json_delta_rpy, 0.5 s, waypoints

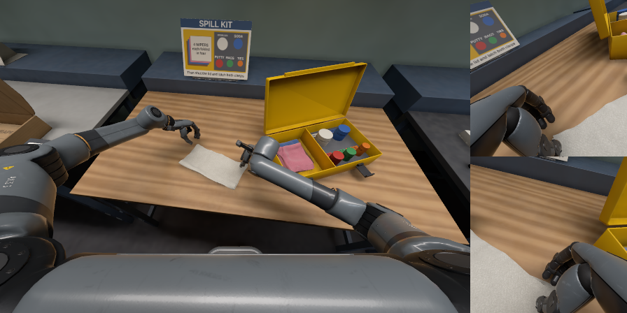R 520 -36 43, -14 42 -90, 93 -26 -27, 27, tips 17 25 123, 25 69 125, 6 68 124, -13 40 67. L 636 206 70, -17 -25 -95, -86 51 1, 28, tips 17 -24 123, 25 -68 124, 6 -69 124, -13 -40 66. Base. Head 0 55. Camera 122 0 655, 57 0 -82, 0 -100 0

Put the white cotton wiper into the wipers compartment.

{"right": {"position": {"x": 13.8, "y": 11.4, "z": 61.1}, "rotation": {"roll": -0.3, "pitch": -5.1, "yaw": 21.8}, "grip": 0.29, "thumb": {"thumb_x": -0.1, "thumb_y": -0.5, "thumb_z": 0.4}, "index": {"index_x": 0.2, "index_y": 0.3, "index_z": 0.0}, "middle": {"middle_x": 0.0, "middle_y": 0.8, "middle_z": 0.0}, "ring": {"ring_x": -0.2, "ring_y": -0.2, "ring_z": 0.2}}, "left": {"position": {"x": -34.1, "y": 28.9, "z": 51.0}, "rotation": {"roll": -17.8, "pitch": -9.0, "yaw": 28.1}, "thumb": {"thumb_x": 0.1, "thumb_y": 0.5, "thumb_z": -0.1}, "index": {"index_x": -0.1, "index_y": -0.6, "index_z": 0.3}, "ring": {"ring_x": -0.2, "ring_y": -0.3, "ring_z": 0.1}}}
